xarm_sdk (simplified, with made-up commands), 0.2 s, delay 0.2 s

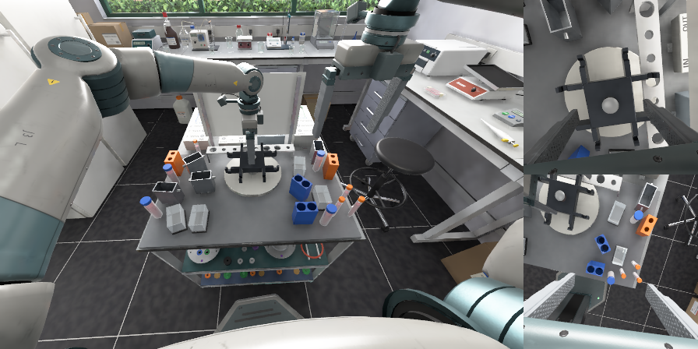R 456 -255 364, 0 0 -100, 0 -100 0, 128. L 663 -46 151, 0 0 -100, 100 -9 0, 116. Base. Camera 134 -13 600, 66 -9 -75, -14 -99 0
right.set_servo_cartesian([456.5, -255.3, 364.2, -180.0, 0.1, 0.0])
right.set_gripper_position(850)
left.set_servo_cartesian([662.7, -45.5, 150.6, 180.0, -0.1, 84.6])
left.set_gripper_position(770)
base.move(0.0, 0.0, 0.0)

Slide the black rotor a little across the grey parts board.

right.set_servo_cartesian([456.5, -255.7, 364.2, -180.0, 0.0, 0.0])
left.set_servo_cartesian([662.7, -45.4, 146.4, 180.0, -0.1, 84.6])
base.move(0.1, 0.1, 0.0)
